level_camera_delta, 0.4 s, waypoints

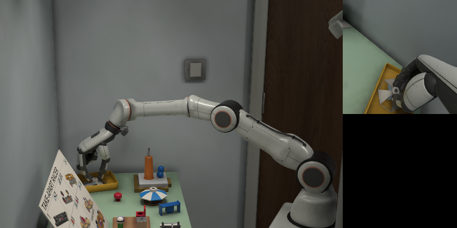R -299 780 1914, 0 100 -1, -99 0 -17, 16, tips 21 41 177, 34 80 178, 9 77 178, -14 61 79, -31 59 72. Camera 1581, 0 26 96, 100 -1 0

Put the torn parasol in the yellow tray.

R501491501500500500510t500494500i500509500m500510500r500499502l501499502
